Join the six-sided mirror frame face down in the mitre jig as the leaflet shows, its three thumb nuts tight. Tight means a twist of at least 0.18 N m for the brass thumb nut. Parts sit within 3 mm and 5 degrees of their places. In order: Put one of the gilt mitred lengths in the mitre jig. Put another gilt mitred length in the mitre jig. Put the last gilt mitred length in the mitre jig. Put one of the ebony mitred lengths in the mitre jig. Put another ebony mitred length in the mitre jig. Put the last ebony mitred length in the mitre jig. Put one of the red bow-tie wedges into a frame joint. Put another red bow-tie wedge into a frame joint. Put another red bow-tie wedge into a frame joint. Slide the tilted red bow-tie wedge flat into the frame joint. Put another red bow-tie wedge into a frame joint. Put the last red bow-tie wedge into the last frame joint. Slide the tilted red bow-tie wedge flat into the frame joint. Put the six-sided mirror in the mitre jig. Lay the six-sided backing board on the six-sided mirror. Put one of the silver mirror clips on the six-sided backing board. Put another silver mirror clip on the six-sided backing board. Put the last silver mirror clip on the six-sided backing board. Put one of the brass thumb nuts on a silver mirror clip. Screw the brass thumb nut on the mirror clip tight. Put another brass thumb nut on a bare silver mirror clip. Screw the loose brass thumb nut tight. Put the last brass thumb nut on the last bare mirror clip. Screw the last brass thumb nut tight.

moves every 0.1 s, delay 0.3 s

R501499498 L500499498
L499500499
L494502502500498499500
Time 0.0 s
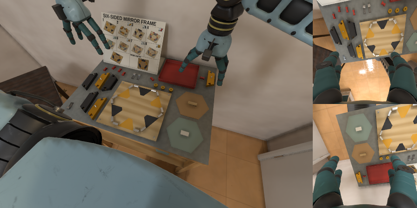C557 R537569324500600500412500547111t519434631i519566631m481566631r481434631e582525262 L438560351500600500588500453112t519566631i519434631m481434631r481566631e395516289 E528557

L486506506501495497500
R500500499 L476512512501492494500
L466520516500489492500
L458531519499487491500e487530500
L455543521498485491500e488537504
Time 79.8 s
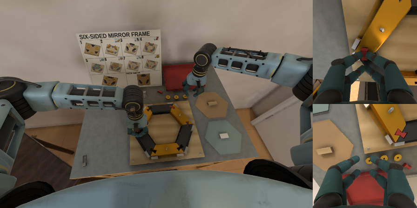C558 R544624344500600500400500506022t519481631i519519631m481519631r481481631e598550293 L478632293496599486599505510003t519508630i519489631m481496631r481506630e407560287 E495558

Lt500505500i500495500m500495500r500505500
Lt500507500i500494499m500491500r500507500
Lt500506500i500497499
Li500500499m500494500r500505500
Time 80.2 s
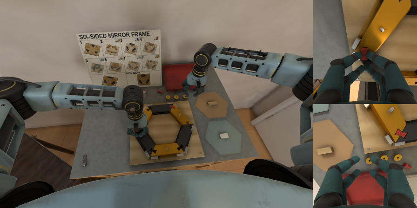C558 R544624344500600500400500506022t519481631i519519631m481519631r481481631e598550293 L478632293496599486599505510008t519511631i519486632m481493631r481509631e407560287 E495558

Lt500503500
L499499499i500501500
Lm500499500
Lt500500501
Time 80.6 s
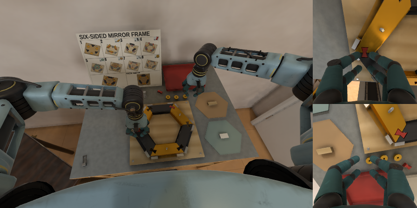C558 R544624344500600500400500506022t519481631i519519631m481519631r481481631e598550293 L478632293496599486599505510018t519517631i519483631m481485631r481515631e407560287 E495558

L500499499t500498500
L500497499
L499493499
L497485503
L493478509t500503500i500497500m500497500r500503500
L485481524
L475489539
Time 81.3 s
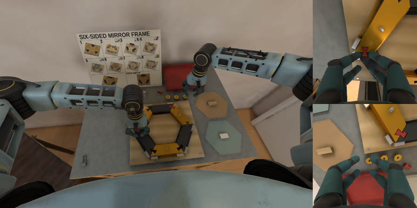C558 R544624344500600500400500506022t519481631i519519631m481519631r481481631e598550292 L478631293496599486599505510017t519516631i519483631m481484631r481516631e406559287 E495558

L469496550500500499500i500499500
L466498554
L465499555500501498500
L465499555
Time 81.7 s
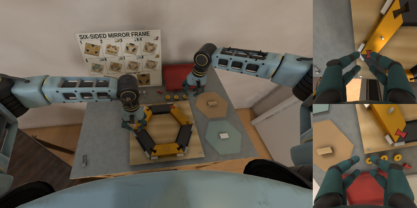C558 R544624344500600500400500506022t519481631i519519631m481519631r481481631e598550293 L474625300497599486599505510022t519519631i519481631m481482631r481518631e403556286 E495558

L465499555501501499500
L465500555501500499500e508498505
L466500554501500499500e512499507
L467502553502500499500e517499511
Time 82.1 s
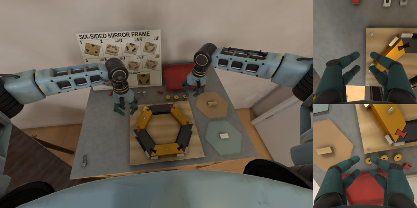C558 R544624344500600500400500506022t519481631i519519631m481519631r481481631e598550292 L462625319499599485600503509022t519519631i519481631m481481631r481519631e401555284 E495558

L470511547502501499500
L475519539
L484525525
L492525512
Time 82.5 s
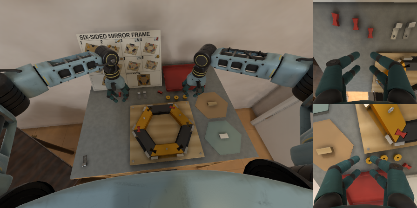C558 R544625344500600500400500506022t519481631i519519631m481519631r481481631e598550292 L451625338500599485600501509022t519519631i519481631m481481631r481519631e405555286 E495558

L497518503
L499511499
L500505499501500500500
L500502499
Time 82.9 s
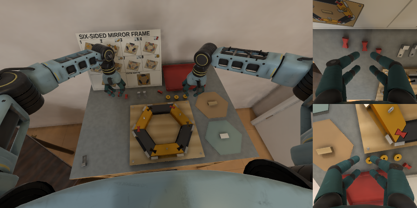C558 R544624343500600500400500506022t519481631i519519631m481519631r481481631e598550292 L444632348501599485600500508022t519519631i519481631m481481631r481519631e411558289 E495558

hold
hold
hold
hold
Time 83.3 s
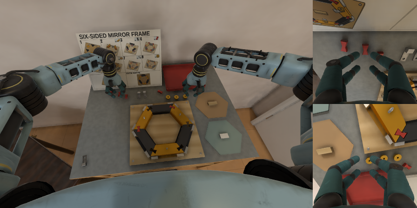C558 R544624343500600500400500506022t519481631i519519631m481519631r481481631e599550292 L444635349501599486600500508022t519519631i519481631m481481631r481519631e412559289 E495558

hold
L500502499
L499505499
L500509499
L500510499
L500509499
L500507499t500495500i500505500m500505500r500496500
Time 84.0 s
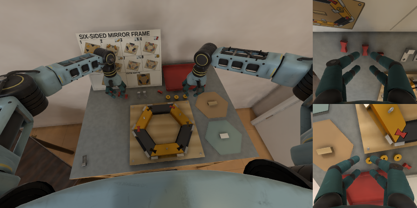C558 R544624343500600500400500506022t519481631i519519631m481519631r481481631e598550292 L444635349501599486600500508022t519519631i519481631m481481631r481519631e412560289 E495558

L500505499
L500504499m500505500
Lt500495500i500505500m500505500r500496500
Lt500495500i500505500m500505500r500496500
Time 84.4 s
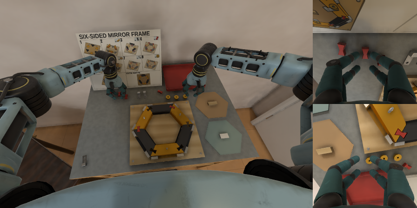C558 R544624343500600500400500506022t519481631i519519631m481519631r481481631e598550292 L444639349501599486600500508021t519519631i519481631m481482631r481518631e413561290 E495558

Lm500505500r500496500
L499499498t500495500i500505500m500505500r500496500
L499489498t500501500i500500499m500505500r500496500
L500476498500501500500t500501500i500500499m500505500r500496501
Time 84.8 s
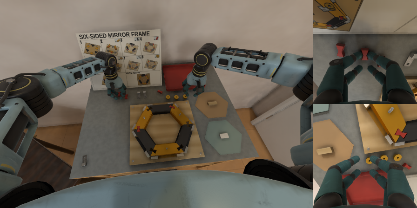C558 R544624344500600500400500506022t519481631i519519631m481519631r481481631e598550292 L444640349501599486600500508009t519512631i519487631m481488631r481514631e413562290 E495558

L505463495500504500500r500496501
L512458490500509500500r500496500
L526466481501518500500t500496499i500504499m500505498r500496498
L540479472501528500500t500491497i500512496m500513494r500488494
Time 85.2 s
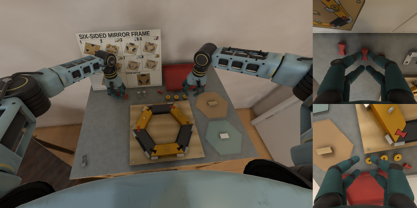C558 R544624343500600500400500506022t519481631i519519631m481519631r481481631e598550292 L444637349501599486600500508008t519512631i519488631m481493631r481509631e412560289 E495558

L550490466501535500500t500486494i500519492m500520489r500481490
L555496463500539500500t500486494i500520490m500521488r500480489
L556498462499540500500i500520490m500521488
L557500461499540500500t500487494r500480489
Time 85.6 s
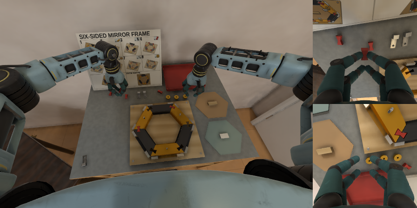C558 R544624343500600500400500506022t519481631i519519631m481519631r481481631e599550292 L452625344498599488599500490006t519510631i519489631m481495631r481507631e409555289 E495558

L556502462498539500500
L552505464498537500500
L538511473498527500500
L523516483499516500500
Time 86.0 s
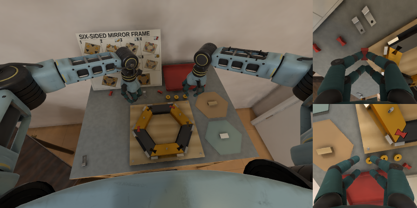C558 R544624343500600500400500506022t519481631i519519631m481519631r481481631e598550292 L470624332492599490584501446003t519509631i519490630m481496631r481507631e415554291 E495558

L510514492500507500500
L503510496
hold
L500502499500501499500
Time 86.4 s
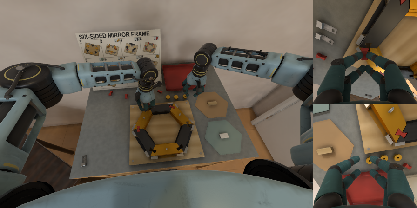C558 R544624344500600500400500506022t519481631i519519631m481519631r481481631e598550292 L484628322488599492561500421003t519509631i519490630m481496631r481507631e423556294 E495558

L500500499
hold
hold
hold
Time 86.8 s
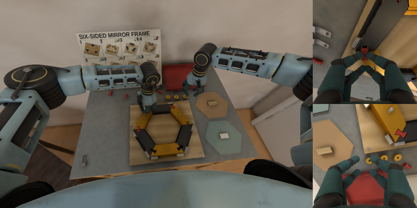C558 R544624344500600500400500506022t519481631i519519631m481519631r481481631e598550292 L486630322488599492559500419003t519509631i519490630m481496631r481507631e425557294 E495558

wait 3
L498501500499499500500
L497502501498499499500
L498503501
L498502500
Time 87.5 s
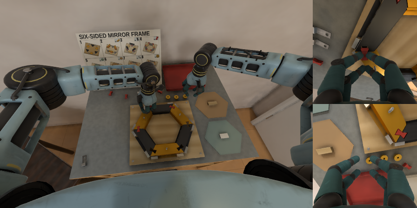C558 R544624344500600500400500506022t519481631i519519631m481519631r481481631e598550292 L486630322489599492558500419003t519509631i519490630m481496631r481507631e425557294 E495558

L499502499
hold
hold
hold
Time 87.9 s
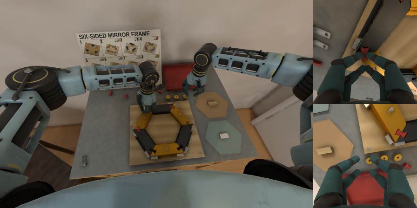C558 R544624344500600500400500506022t519481631i519519631m481519631r481481631e598550292 L485631322490599490559498419003t519509631i519490630m481496631r481507631e425558294 E495558

Lt500491496i500516493m500516492r500485492
Lt500497499i500506498m500505498r500495498
Lt500501500i500499500m500499500r500501500
Lt500503500i500497500m500497500r500503500
Lt500505500i500495500m500495500r500505500
Lt500506500i500493500m500490500r500507500
Lt500504500i500493500
Li500494500
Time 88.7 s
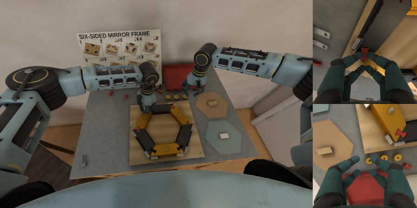C558 R544624344500600500400500506022t519481631i519519631m481519631r481481631e598550292 L485632322490599490559498419007t519511631i519488631m481494632r481509631e425558294 E495558

hold
L499499499i500497501r500501500
Li500500501
Li500503500
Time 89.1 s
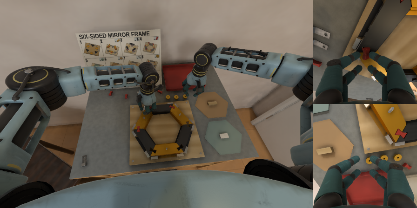C558 R544624344500600500400500506022t519481631i519519631m481519631r481481631e598550292 L485632322490599490559498419019t519516631i519482631m481485632r481515631e425558294 E495558

L499498499i500505500
L499496499
L498493499500499500500
L494485503500495500500
L486478508501487500500t500503500i500497500m500497499r500503500
L470481520501472500500
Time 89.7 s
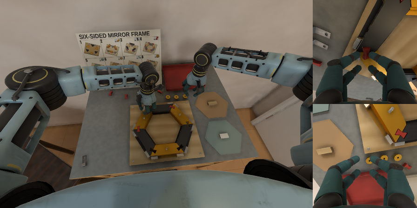C558 R544624344500600500400500506022t519481631i519519631m481519631r481481631e598550292 L485631322490599490559498419017t519516631i519483631m481484632r481516631e424558294 E495558

L456489530502458500500t500502500
L445496537501448500500
L442500539501445501500m500499500
L445508537500449501500
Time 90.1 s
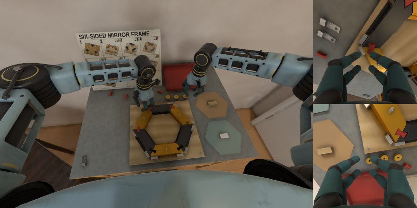C558 R544624344500600500400500506022t519481631i519519631m481519631r481481631e598550292 L481625325491599489570499428020t519518631i519482631m481483631r481517631e421555293 E495558

L453517531500456501500
L468523520500470501500
L483525510500483501500
L493520503
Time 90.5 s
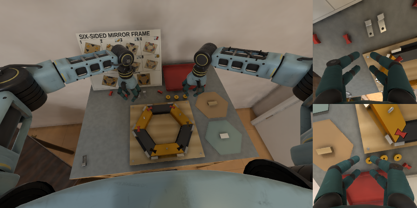C558 R544624343500600500400500506022t519481631i519519631m481519631r481481631e599550292 L463625338498599487598499482022t519519631i519481631m481481631r481519631e413556290 E495558

L498512500
hold
L500502499
hold
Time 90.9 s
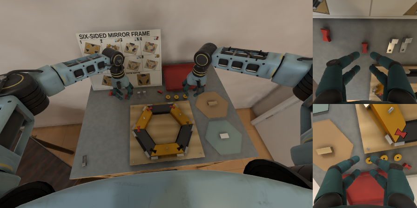C558 R544624343500600500400500506022t519481631i519519631m481519631r481481631e599550292 L455633344502599485600500510022t519519631i519481631m481481631r481519631e413559290 E495558

hold
hold
hold
hold
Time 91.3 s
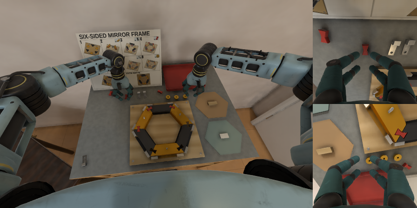C558 R544624343500600500400500506022t519481631i519519631m481519631r481481631e598550292 L455635344501599486600500510022t519519631i519481631m481481631r481519631e413560290 E495558

R488499503501492501500 L500502499
R475500508502483502500 L500505499
R459500514503473503500 L499509499
R448500518504465503500 L499510499
R442499520505461503500e455505523 L499509499
R440500520505459503500e453504520 L499507499t500495500i500505500m500504500r500494500
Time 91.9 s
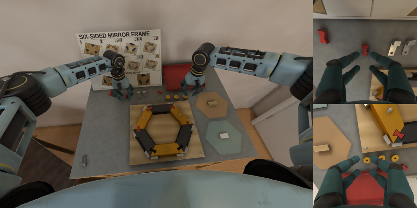C558 R541624345499600501400499498022t519481631i519519631m481519631r481481631e596550294 L455635344501599486600500510022t519519631i519481631m481481631r481519631e413561290 E495558

R439500520506458503500e448504519 L500505498
R440501520507459503500 L500504498t500495500i500505500m500504500
R447509518507463503500 Lt500495500i500505500m500504500r500494500
R456518515507470502500 Lt500495500i500505500m500504500r500494500
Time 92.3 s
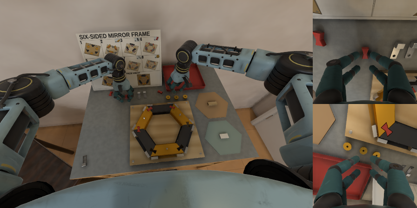C558 R523625352495600503410497457022t519481631i519519631m481519631r481481631e583552301 L455639344501599486600500510021t519518631i519481631m481481631r481518631e414562290 E495558

R472526509505480501500 L500501499t500495500i500505500m500504500r500494500
R485527505 L501499499t500495500i500505500m500504500r500494500
R495519501502496501500 L501488499t500501500i500501500m500504501r500495500
R499510500 L502476498m500504500
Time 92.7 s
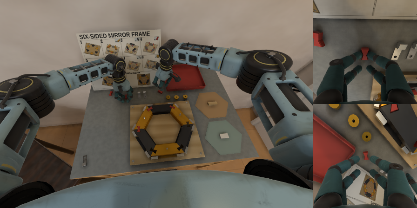C558 R504628358490599506437498422022t519481631i519519631m481519631r481481631e566555305 L455640344501599486600500510009t519512631i519487631m481486631r481511631e415563290 E495558

L504463493500498500500t500501499m500505500
L508459485500495500500t500498499i500503499r500498499
L516466470501488500500t500493497i500510496m500508496r500491495
L525478457501483501500t500488495i500518492m500515492r500483491e483489493
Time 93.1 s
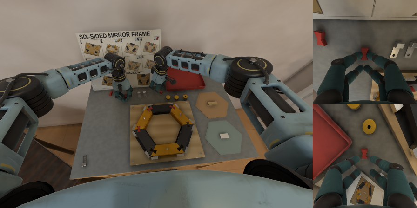C558 R500635360489599507445500416022t519481631i519519631m481519631r481481631e561560305 L455637344501599486600500510008t519511632i519487632m481490631r481505632e414561289 E495558

L531490447500479501500t500486493i500523488m500520488r500478487e484493492
L535496442500477500500t500487494i500522489
L536499440500476500500
L536500439499475500500
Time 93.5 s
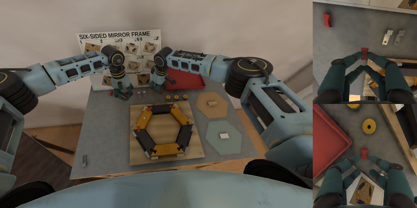C558 R500635360488599508445500416022t519481631i519519631m481519631r481481631e561560305 L460625336502599488598500521005t519510630i519489631m481493631r481504631e407556287 E495558

L536500438499475499500m500519490
L536500439499475499500
L536500439499476499500
L536500439499476499500
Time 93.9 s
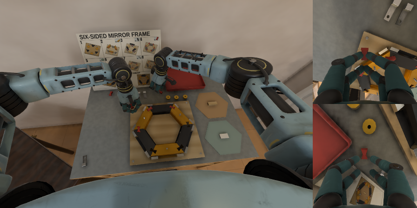C558 R500635360488599508445500416022t519481631i519519631m481519631r481481631e561560305 L471625317505599490589500547003t519509630i519490631m481493630r481504631e403555286 E495558

L536500439499476499500
L536500439499476498500e523510510
L535501440498476498500
L532504444498477498500
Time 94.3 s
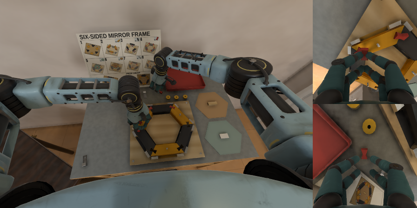C558 R500635360488599508445500416022t519481631i519519631m481519631r481481631e561560305 L483625297508599492572500570003t519509630i519490631m481493630r481504631e405558286 E495558

L524511458498483499500
L514516474499490499500
L507515488
L502510495
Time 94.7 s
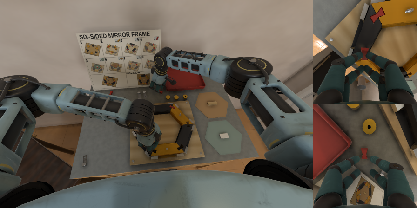C558 R500635360488599508445500416022t519481631i519519631m481519631r481481631e561560305 L495625277511599494549499587003t519509630i519490631m481493631r481504631e414562290 E495558

L501505498500499500500
hold
hold
hold
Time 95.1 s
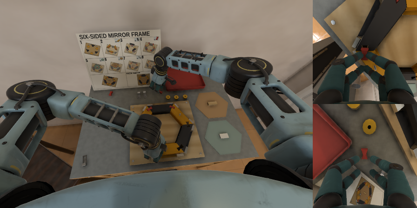C558 R500635360488599508445500416022t519481631i519519631m481519631r481481631e561560305 L499630271512599494541500591003t519509630i519490631m481493631r481504631e419566290 E495558

hold
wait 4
L499501500497500501500
L499503500495500503500
L500503500
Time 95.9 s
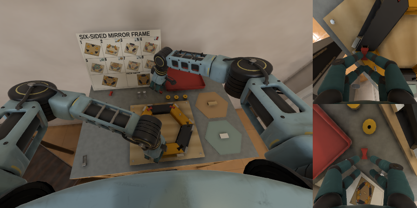C558 R500635360488599508445500416022t519481631i519519631m481519631r481481631e561560305 L499631270512599494541500591003t519509630i519490631m481493631r481504631e419567290 E495558

L500503500497501502500
hold
L500501499
hold
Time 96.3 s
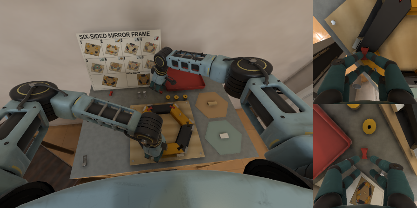C558 R500635360488599508445500416022t519481631i519519631m481519631r481481631e561560305 L499631271510599490541505591003t519509630i519490631m481493631r481504631e419567290 E495558

hold
R500489499498500496500 Lt500494498i500512495m500510495r500489495
R500478499495500493500 Lt500501500i500501500m500501500r500501500
R499471499494500491500 Lt500502500i500498500m500498500r500502500
R499473499494500491500 L499499499t500504500i500496500m500496500r500504500
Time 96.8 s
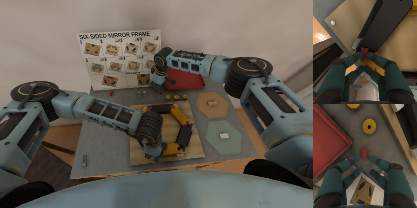C558 R500635360489599508445500416022t519481631i519519631m481519631r481481631e561560305 L499632271509599489541506591003t519509630i519490631m481493631r481504631e420567290 E495558

R499481499496500493500 Lt500506500i500494500m500493500r500510500
L500498499t500507500i500495499
L501497499t500503501i500498500m500495500r500508500
L500493499
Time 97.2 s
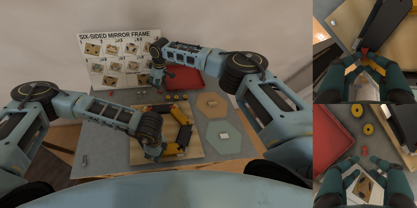C558 R500626360498600501445500416022t519481631i519519631m481519631r481481631e556556306 L499632271509599489541506591010t519512630i519487631m481490631r481507631e420567291 E495558

L497485500i500501500
L490477503501500500500t500502500i500498500m500496500r500504500
L474476508501500501500
L458480515502500502500
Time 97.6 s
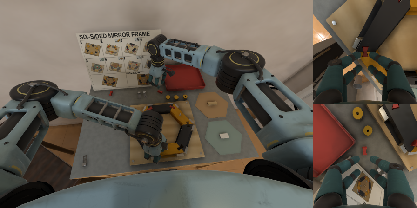C558 R500625360500600500445500416022t519481631i519519631m481519631r481481631e553555306 L499630271509599489541506591017t519517631i519483631m481485631r481516631e420567291 E495558

L446485518502500502500
L441487519502500502500
L439488518502500503500
L439488517502500503500e448479459
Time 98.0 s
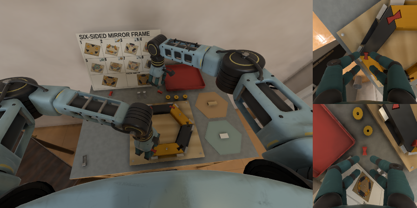C558 R500625360500600500445500416022t519481631i519519631m481519631r481481631e553555306 L489623274509599491541505591021t519519631i519482631m481481631r481519631e412562289 E495558

L438488517502500503500
L438488517502500503500
L438488516502500504500
L438488515503500504500
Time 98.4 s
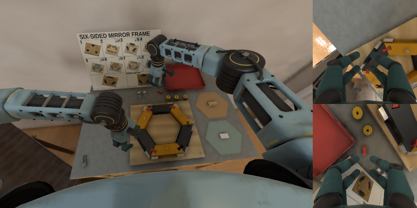C558 R500625360500600500445500416022t519481631i519519631m481519631r481481631e553555306 L469619281507600494541503591021t519519631i519481631m481481631r481519631e393555277 E495558

L438488514
L438487514503500503500
L438488513502500503500
L441488512502500504500
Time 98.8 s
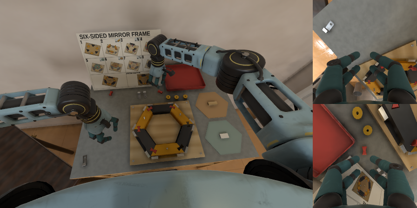C558 R500625360500600500445500416022t519481631i519519631m481519631r481481631e553555306 L448615287504600496541502591021t519519631i519481631m481481631r481519631e378550259 E495558

L450490510502500503500
L462492507
L477496504501500502500
L489498501
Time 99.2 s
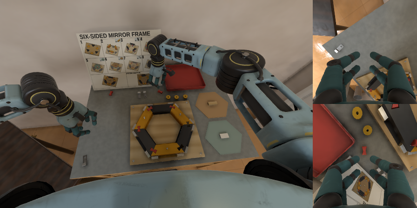C558 R500625360501600500445500416022t519481631i519519631m481519631r481481631e553555306 L427611292502600499541500591021t519519631i519481631m481481631r481519631e372548241 E495558

hold
L500499499
hold
hold
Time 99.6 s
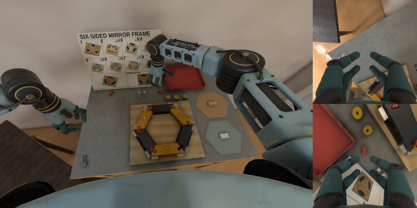C558 R501625360501600500445500416022t519481631i519519631m481519631r481481631e553555306 L419609294500600500541500591021t519519631i519481631m481481631r481519631e371548234 E495558

hold
hold
R502499499 L503499499
R503499499
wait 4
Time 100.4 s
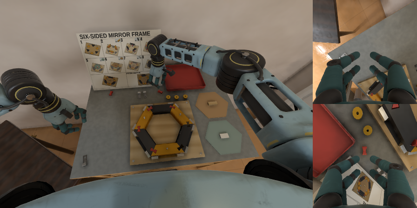C558 R501625360501600500445500416022t519481631i519519631m481519631r481481631e554555306 L420609294500600500541500591021t519519631i519481631m481481631r481519631e371548235 E495558

Rt500498501i500503501m500503501r500497501
Rt500486503i500514503m500514503r500486503
Rt500472503i500530503m500531503r500469503
Rt500461500i500541500m500541500r500460500
Rt500466497i500535498m500534498r500465497
Ri500523496m500523496r500477496
